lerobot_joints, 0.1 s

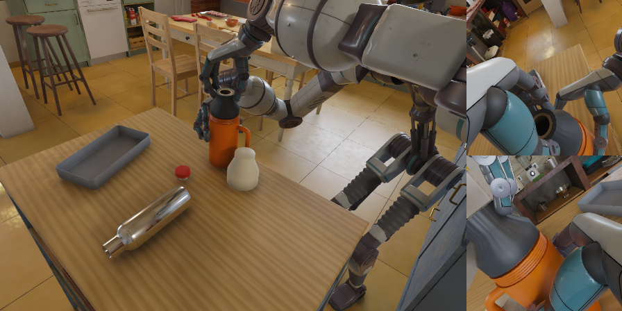R joints 34 35 9 128 77 -63 49, 611 -191 113, 3 91 -40, 100 -3 0, 87, tips 22 8 154, 30 118 157, 6 113 155. L joints 142 22 -94 112 84 -59 46, 613 -184 243, -1 1 -100, -64 77 1, 43, tips 21 -24 153, 35 -86 154, 9 -90 154. Torso joints 379. Base. Camera 922 501 581, -36 -72 -60, -91 41 5
{"right_j1.pos": 33.8, "right_j2.pos": 34.8, "right_j3.pos": 9.2, "right_j4.pos": 128.2, "right_j5.pos": 76.9, "right_j6.pos": -63.5, "right_j7.pos": 49.0, "right_grip.pos": 73, "right_thumb_x.pos": 22.0, "right_thumb_y.pos": 7.9, "right_thumb_z.pos": 154.0, "right_index_x.pos": 29.7, "right_index_y.pos": 117.8, "right_index_z.pos": 157.0, "right_middle_x.pos": 5.9, "right_middle_y.pos": 112.9, "right_middle_z.pos": 155.2, "left_j1.pos": 142.0, "left_j2.pos": 21.9, "left_j3.pos": -94.0, "left_j4.pos": 111.6, "left_j5.pos": 84.0, "left_j6.pos": -59.1, "left_j7.pos": 46.0, "left_grip.pos": 37, "left_thumb_x.pos": 21.3, "left_thumb_y.pos": -24.1, "left_thumb_z.pos": 153.2, "left_index_x.pos": 34.8, "left_index_y.pos": -86.4, "left_index_z.pos": 154.1, "left_middle_x.pos": 9.4, "left_middle_y.pos": -89.5, "left_middle_z.pos": 154.3, "t1.pos": 378.6, "forward.pos": 0.0, "left.pos": 0.0, "turn_left.pos": 0.0}

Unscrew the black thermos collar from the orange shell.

{"right_j1.pos": 33.8, "right_j2.pos": 34.9, "right_j3.pos": 9.4, "right_j4.pos": 128.3, "right_j5.pos": 77.0, "right_j6.pos": -63.5, "right_j7.pos": 49.1, "right_grip.pos": 61, "right_thumb_x.pos": 23.0, "right_thumb_y.pos": 43.7, "right_thumb_z.pos": 149.9, "right_index_x.pos": 29.5, "right_index_y.pos": 106.4, "right_index_z.pos": 159.1, "right_middle_x.pos": 6.3, "right_middle_y.pos": 97.6, "right_middle_z.pos": 154.0, "left_j1.pos": 140.7, "left_j2.pos": 18.4, "left_j3.pos": -90.9, "left_j4.pos": 113.4, "left_j5.pos": 74.0, "left_j6.pos": -74.4, "left_j7.pos": 72.2, "left_grip.pos": 24, "left_thumb_x.pos": 24.5, "left_thumb_y.pos": -59.8, "left_thumb_z.pos": 143.1, "left_index_x.pos": 31.9, "left_index_y.pos": -68.4, "left_index_z.pos": 149.2, "left_middle_x.pos": 8.5, "left_middle_y.pos": -70.5, "left_middle_z.pos": 148.1, "t1.pos": 378.0, "forward.pos": 0.0, "left.pos": -0.2, "turn_left.pos": 0.0}
